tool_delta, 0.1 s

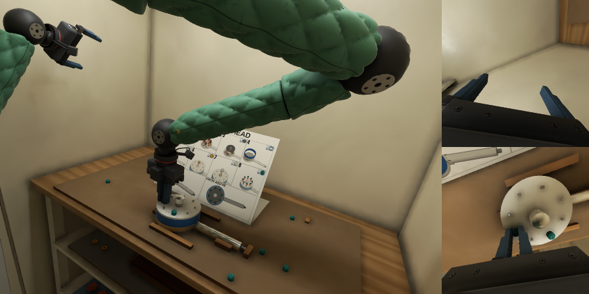R -127 409 657, 0 100 0, 83 0 -56, 14. L -465 14 898, 28 22 93, -58 82 -2, 110. Base. Camera 486, 4 32 95, 99 -12 0

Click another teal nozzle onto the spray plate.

R500500499500500500515 L500500500500500500500 B500500500
